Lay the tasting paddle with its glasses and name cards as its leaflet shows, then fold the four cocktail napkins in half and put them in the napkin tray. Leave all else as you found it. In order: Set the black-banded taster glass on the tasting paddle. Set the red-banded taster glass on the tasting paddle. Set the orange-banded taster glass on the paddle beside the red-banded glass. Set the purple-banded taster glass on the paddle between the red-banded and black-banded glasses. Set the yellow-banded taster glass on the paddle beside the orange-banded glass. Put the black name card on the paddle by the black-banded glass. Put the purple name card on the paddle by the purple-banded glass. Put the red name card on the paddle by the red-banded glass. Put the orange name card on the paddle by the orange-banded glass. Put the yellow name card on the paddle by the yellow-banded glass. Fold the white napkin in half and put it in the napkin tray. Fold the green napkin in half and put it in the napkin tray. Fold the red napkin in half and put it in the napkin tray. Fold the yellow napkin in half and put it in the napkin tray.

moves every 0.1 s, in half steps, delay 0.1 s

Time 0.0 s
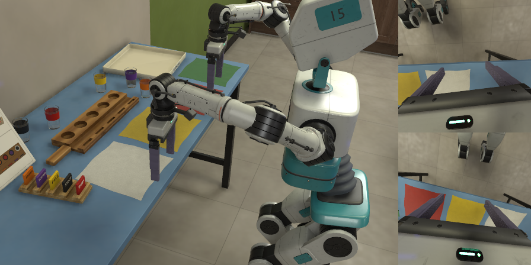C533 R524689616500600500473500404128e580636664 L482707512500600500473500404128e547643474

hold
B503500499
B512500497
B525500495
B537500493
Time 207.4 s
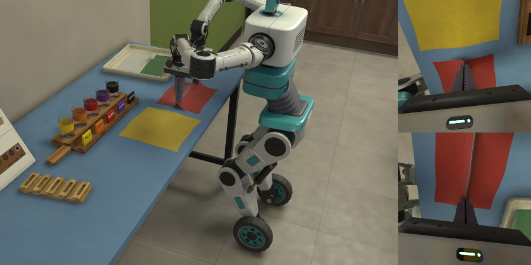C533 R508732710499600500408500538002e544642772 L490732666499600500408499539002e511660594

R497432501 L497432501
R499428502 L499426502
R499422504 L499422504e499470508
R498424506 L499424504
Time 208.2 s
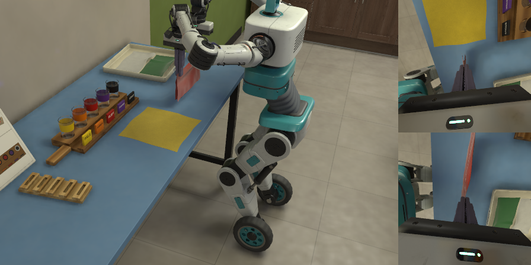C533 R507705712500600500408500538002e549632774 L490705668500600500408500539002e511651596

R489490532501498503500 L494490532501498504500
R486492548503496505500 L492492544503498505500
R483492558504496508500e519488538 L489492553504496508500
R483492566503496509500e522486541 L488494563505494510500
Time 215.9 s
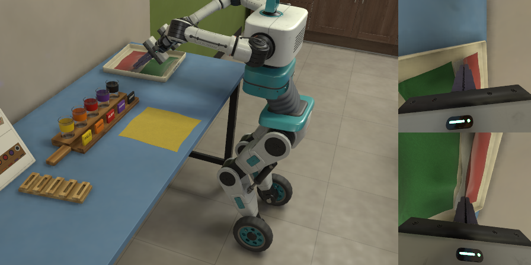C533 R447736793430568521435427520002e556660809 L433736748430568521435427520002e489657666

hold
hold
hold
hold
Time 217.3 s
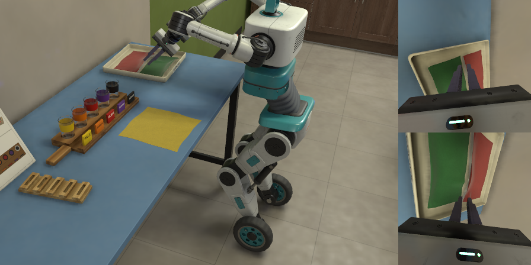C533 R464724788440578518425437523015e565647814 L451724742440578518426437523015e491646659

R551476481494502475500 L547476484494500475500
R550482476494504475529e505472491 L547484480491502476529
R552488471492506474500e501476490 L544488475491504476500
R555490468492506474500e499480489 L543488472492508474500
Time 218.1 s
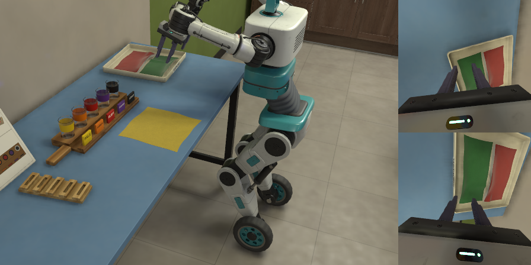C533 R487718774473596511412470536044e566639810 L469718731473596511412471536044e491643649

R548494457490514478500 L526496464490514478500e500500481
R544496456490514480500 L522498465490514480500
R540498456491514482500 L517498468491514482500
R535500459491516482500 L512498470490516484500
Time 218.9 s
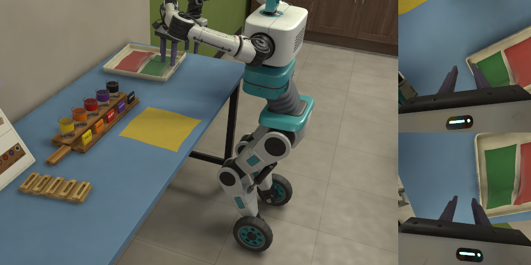C533 R503717757497600502419496558044e561637804 L475717718497600503419496558044e491645643

R513500466496516494500 L491502482495516496500
R508500475497512497500 L494500487497512497500
R504502487499508497500 L496500494
R502500494 L499500497500502500500
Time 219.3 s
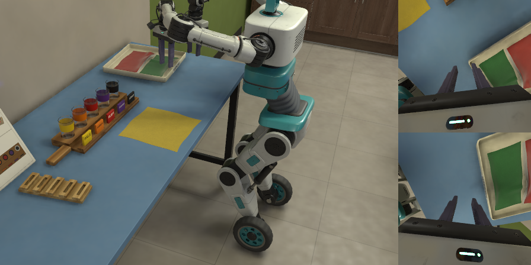C533 R505717750500600500426500567044e559637801 L473717715500600500426500567044e490646641

L500500500
hold
hold
B500500506
B501500518
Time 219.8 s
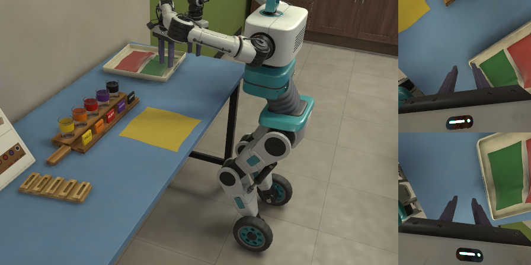C533 R505717749501600500426500567044e558637800 L473717714500600500426500567044e491646641

B501500531
L499500497 B502500542
R501500498 B502500552
L501500498 B502500560
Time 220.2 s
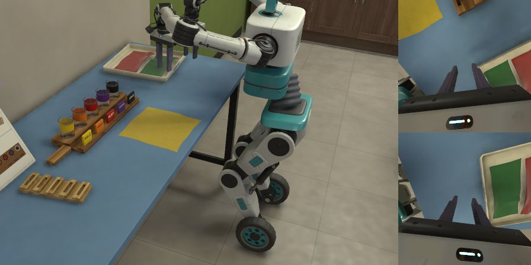C533 R499717738501600500418500558044e545637795 L472717699500600500418500557044e498646628

R499500497 B502500567
L501500498 B503500573
B503500576
B503501577
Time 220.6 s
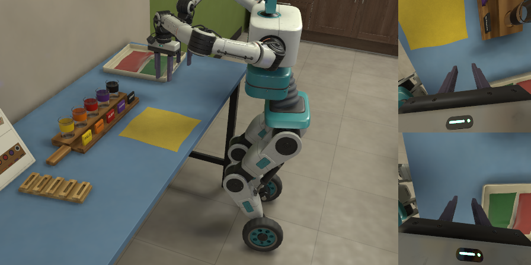C533 R492717715501600500408500539044e525637781 L474717671500600500408500538044e515646607

B503501575
B503500572
B502500566
B502500559
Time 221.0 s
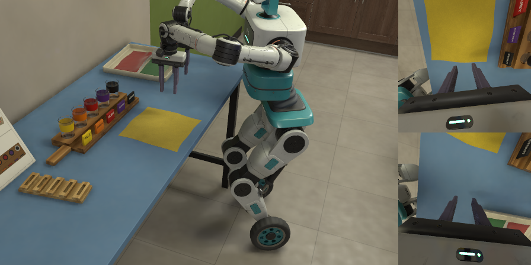C533 R490717691501600501402500518044e508637762 L482717644500600501401500517044e536646591

B502500550
B501500539
R499500502 L499500502 B501500527
L499500502 B501500515
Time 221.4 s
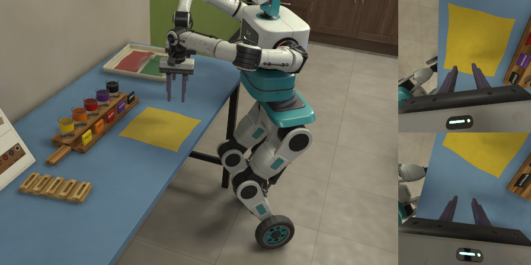C533 R491717678500600501400500505044e500637751 L489717630500600501400500505044e549646584

R499500504 L497500503
hold
hold
hold
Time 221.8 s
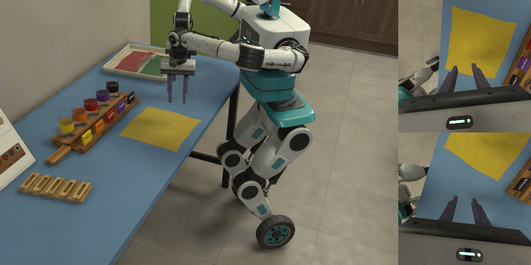C533 R491717677500600500400500504044e499637750 L489717630500600500400500504044e549646584

hold
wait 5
R497500484500506500500 L489500484500506500500
R492502466500512500500 L475502467500512500500
R490504448500516500500 L461504451500516500500
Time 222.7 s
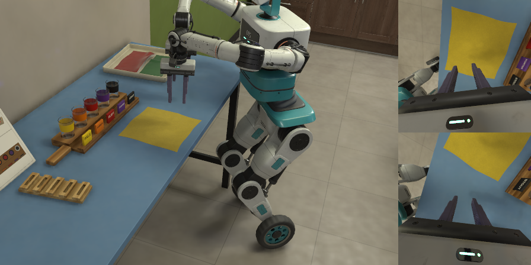C533 R491717675500600500400500508044e499637747 L487717627500600500400500507044e549647584

R486506439500518500500 L455508443500518500500
R487510437500518500500 L455510443500518500500
R486514439499518502500 L457512446500518500500
R486516445499516502500 L461516451499518502500
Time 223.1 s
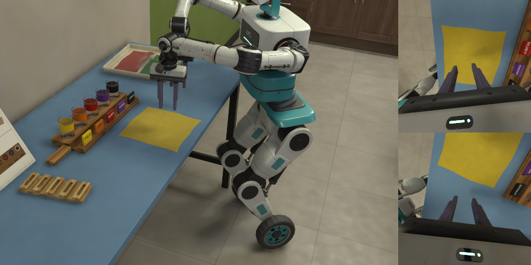C533 R488718662501600501402501521044e501641733 L478719615500600501402500520044e546651585

R487518449497514501500 L464518457499516502500e488508511
R488520454497514501500 L467520460499512502500
R488522458499512502500 L469522465497510501500
R491524463499510502500 L474526470497510501500
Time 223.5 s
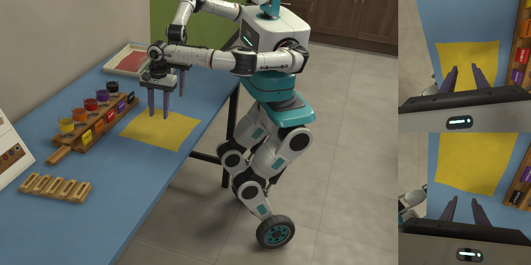C533 R485723651501600501405500532044e503646722 L471723606500600501405500531044e543654588

R491528470499508502500 L477526474499510502500
R489532475497506501500 L480530479
R490538478498504499500 L483536482500504500500
R493546483500504500500 L488546486498504499500
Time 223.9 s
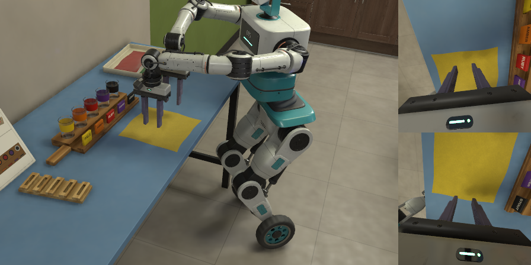C533 R483729645500600500407500537044e505652715 L466729601500600501407500536044e540659590

R494552487 L489552488
R495546490 L494548492499502502500
R497536495 L495536496
R499520497 L498518499
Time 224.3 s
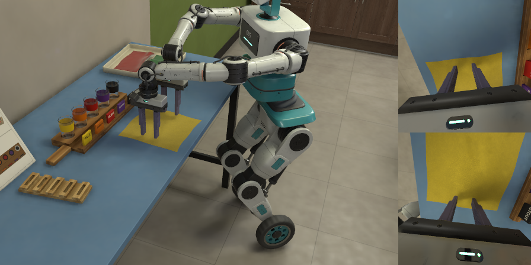C533 R482738642500600501408500538044e506658712 L464738599500600500408500538044e538664591

L500506500
hold
hold
hold
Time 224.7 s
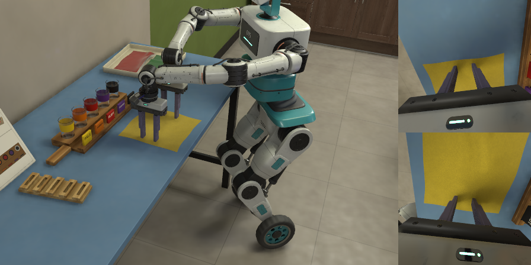C533 R482741642500600500407500538044e506659712 L464741598500600500408500539044e538665591

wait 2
L500502500
R500504500
R500508500 L500504500
R500508500
R500508500 L500504500
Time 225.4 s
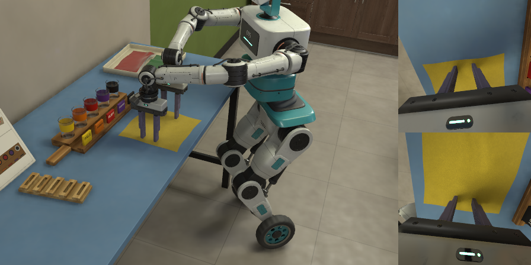C533 R482742642500600500408500538044e506660712 L464741598500600500408500538044e538665591

R500508500
L500504500
L498506499
R500508500500502500491 L498504499500500500494
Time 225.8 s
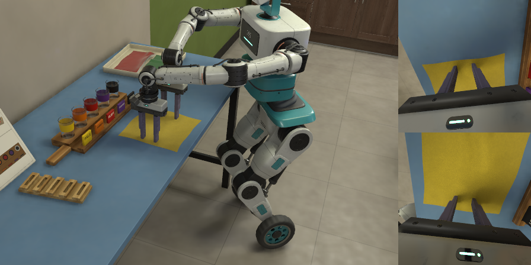C533 R482742642500600500408500538044e506660712 L464742598500600500408500539044e538665591

L500504500
R500508500500500500500
L498504499501500498497
L498506499
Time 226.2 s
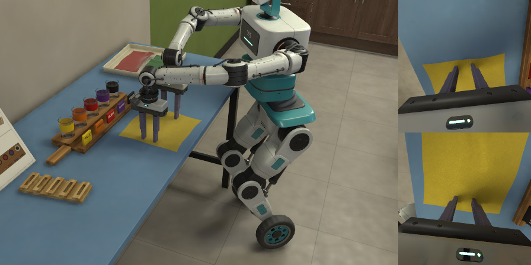C533 R482742642500600500408500538036e506660712 L464742598500600500408500538037e538666592

hold
R499508502500500500494 L500506500500500500493
hold
L501506498500500500500
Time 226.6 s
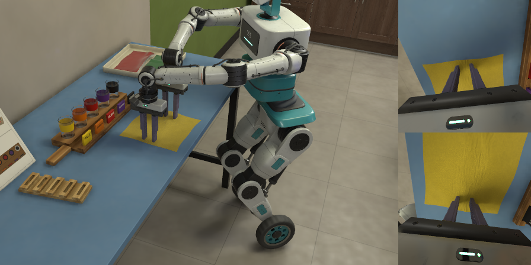C533 R482742642500600500408500539031e505660712 L464742598500600500408500538031e538666592

hold
R499510502502500501493 L501508498500500500493
hold
R499508502 L498506499
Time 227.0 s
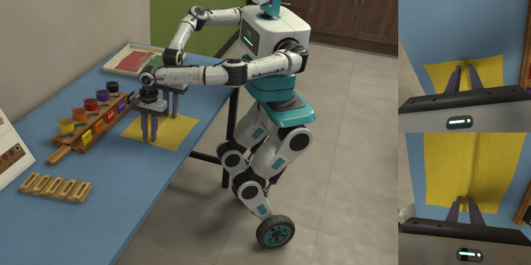C533 R482742642500600500408500539025e506660712 L464742598499600500408500538024e538666591

hold
R499508502500500500493 L500508500501500498494
hold
hold
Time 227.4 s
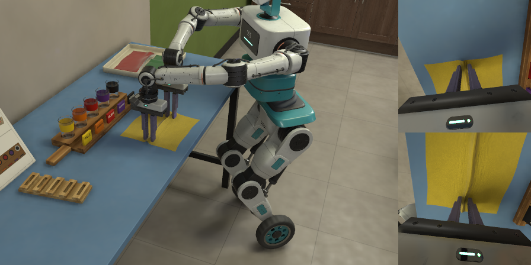C533 R482742642500600500408500539019e505659712 L464742598500600500408500538019e538666592

hold
R499510504502500501493 L501508498500500500493
hold
L501508498
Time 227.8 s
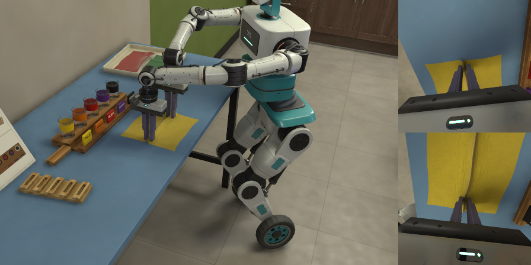C533 R482742642500600500408500539013e505659712 L464742598500600500408500538013e538666592

R497508503
R497508503501500498494 L501508498501500498494
R499508502500500500494 L501508498501500498494
R499510502 L501508498500500500495
hold
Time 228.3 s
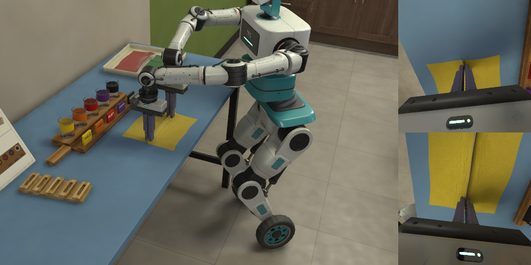C533 R482742642500600499408500539005e505659712 L464742598500600500408500538005e538666591

R499508502
hold
hold
hold
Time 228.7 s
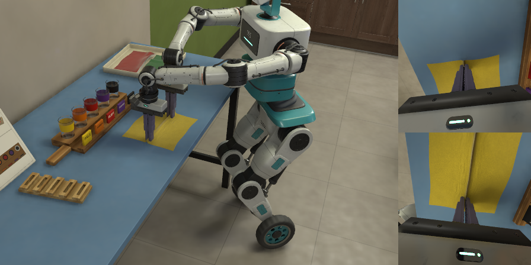C533 R482742642500600499408500539005e505659712 L464742598499600500408499538002e538666591

R499510502
hold
R499508502
hold
hold
R499510502
L501506498
hold
R499508502
L499508497
hold
hold
R499510502
hold
hold
hold
R499508502
hold
R499510502
hold
hold
R499508502
hold
hold
R499510502
hold
hold
R499508502
hold
R499510502
hold
hold
R499508502
hold
R499510502
hold
hold
R499508502
hold
R499510502
hold
hold
R499508502
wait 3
R499504502
R499506502
R499506502503500499495
hold
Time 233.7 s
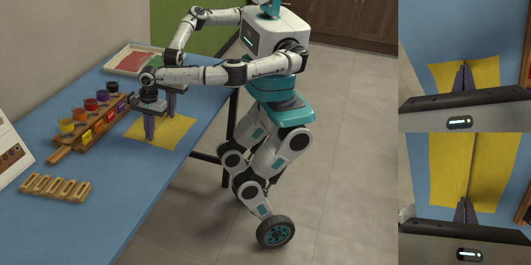C533 R482742642500600499408500539004e505660712 L464742598500600500408500538002e538666591

hold
hold
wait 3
R499492504 L500492500
R499476504 L500476500
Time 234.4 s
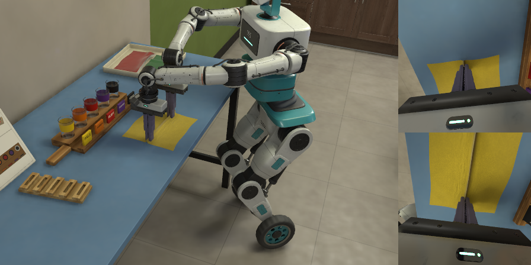C533 R482742642500600500408500539002e505659712 L464742598500600500408500538002e538666591

R499454502 L500454500
R501442503 L502442501
R503440505500498500500 L502440501
R503440505 L501440503
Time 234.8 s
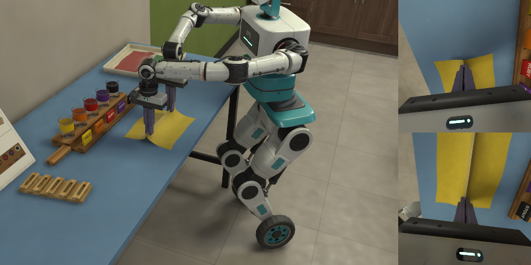C533 R482732643500600500408500539002e506653714 L464732599500600500408500538002e539661591

R504438508 L505436504
R505436510 L508434507498498499500e505462504
R508436513501498498500 L511434510
R510438516501496498500 L513438513501496498500
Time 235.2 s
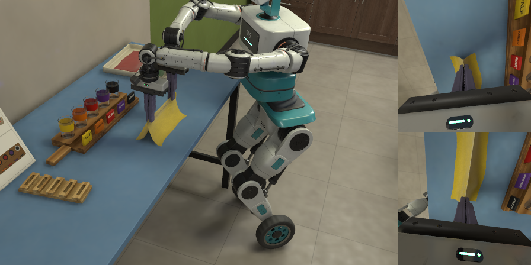C533 R483718644500600500407500538002e506646716 L465718600500600500407500537002e540653591

R508448520500494500500 L514450515501496498500
R506462521502494501500 L515464518500496500500
R506476525503494499500 L515476520500494500500
R506486525501494498500 L515484520500494500500
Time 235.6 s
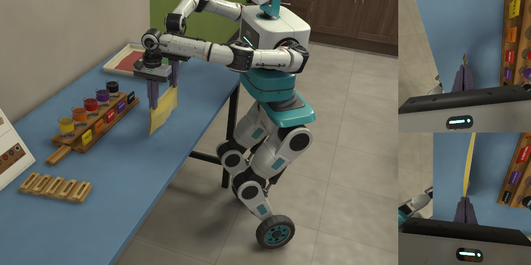C533 R484707649500600500406500534002e506640721 L468708604500600500406500535002e542649591

R503490528500492500500 L515488524500492500500
R502490532500492500500 L517490526500490500500
R503490535500490500500 L520492528500490500500
R503492537501488498500 L522492530501488498500e509484497
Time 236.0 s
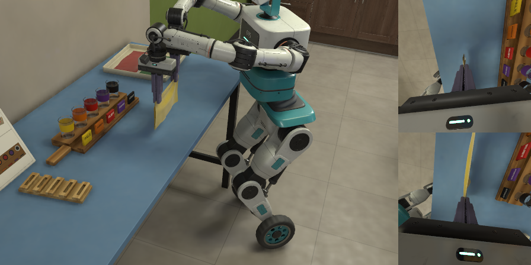C533 R485705655499600499404500528002e504637729 L472705609500600500404500529002e544648589

R501492540503486499500 L523492533501486498500
R501492542503486499500 L524492535498486499500
R500494544500484500500 L527494538498484499500
R501494547500482500500 L529494541500482500500
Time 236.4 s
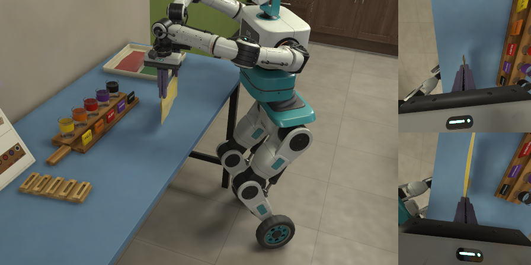C533 R486703662500600500402500519002e502636736 L476704616500600500402500520002e546645588

R500494551502482501500e498488546 L530496544501482498500
R498496552503482499500 L531496546501480498500
R497496554503480499500 L532496550500480500500
R499496554501478498500 L533496553500478500500
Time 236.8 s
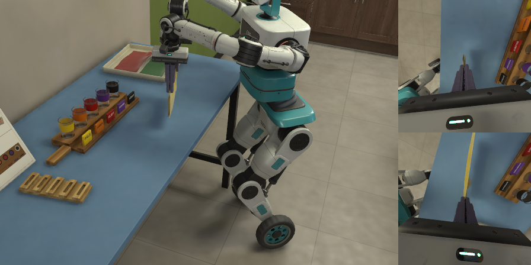C533 R485702674500600499400500504002e501634750 L484702626500600500400500504002e547643588

R498496556502478501500 L536498556501476498500e501482509
R498498558502478501500 L537500561501476498500
R498498556503476499500 L538500559500478500500
R498500552501478498500 L534500556500478500500
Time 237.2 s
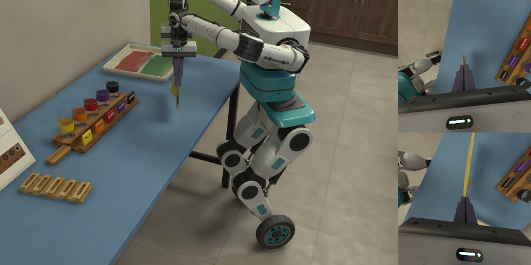C533 R485701685499600500401499489002e500635759 L490702637500600500401500489002e548640589

R497500541500482500500 L527500547501482498500
R498500531502486501500 L520500536501486498500
R499500516 L513500519
hold
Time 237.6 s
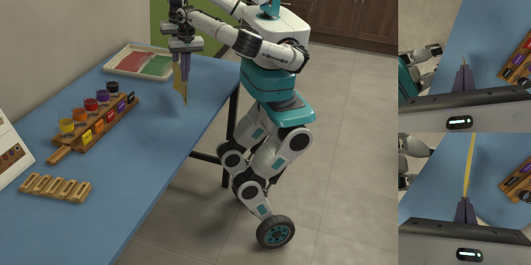C533 R485701694500600499403500474002e501637768 L496701648500600500403500476002e547638592

hold
hold
hold
B500500496
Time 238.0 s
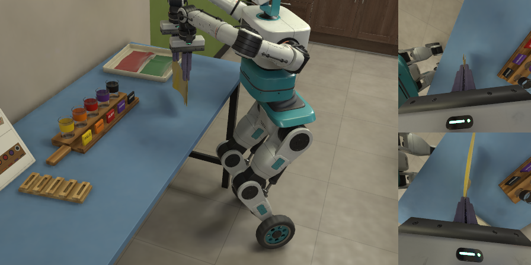C533 R485701694500600500403500474002e501636768 L497701648500600500403500476002e547638592

B500500486
B500500474
R499500504 L499502502 B500500462
B500500451
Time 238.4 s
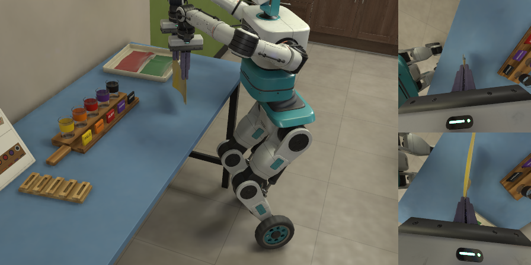C533 R485701700500600500402500480002e506636775 L494701654500600500402500481002e539638596

L499500502 B500500441
R501500503 B500500434
B500500429
B500500425
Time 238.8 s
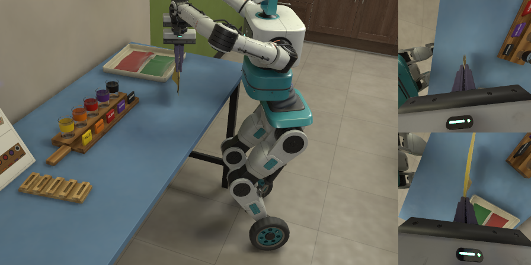C533 R487701721500600500400500498002e523637791 L487702674500600500400500499002e520638609

B500500423
B500500424
B500500427
B500500432
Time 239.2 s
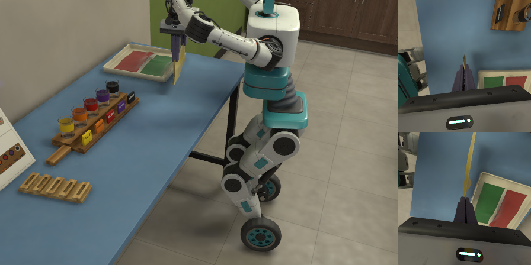C533 R494701743500600500402500518002e540637803 L485701697500600500402500519002e505638624

B500500439
B500500447
B500500457
B500500469
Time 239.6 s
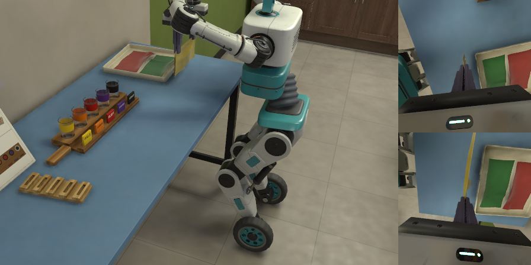C533 R505701764500600500408500538002e564637813 L486701720500600500408500539002e491638646

L499500497 B500500481
R498500499
L499500496
hold
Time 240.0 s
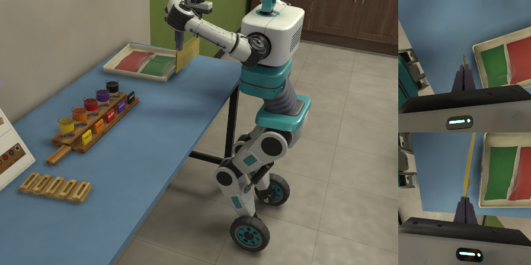C533 R508701768500600500409500542002e567636814 L488701725500600500410500543002e489638650

hold
hold
R500500500 L500500500500500500500
hold
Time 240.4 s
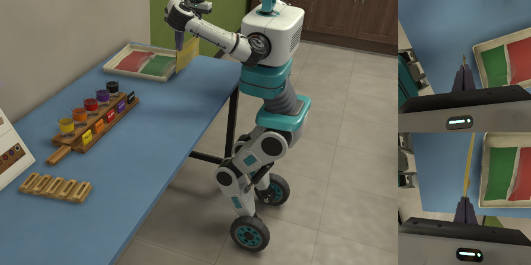C533 R508701768500600500409500542002e567636814 L488701725500600500410500543002e489638649

hold
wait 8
R488500511503496505500 L491500508503496505500
R474500521505494510500 L482500515505494510500
R460502531507490517500 L476500522505490516500
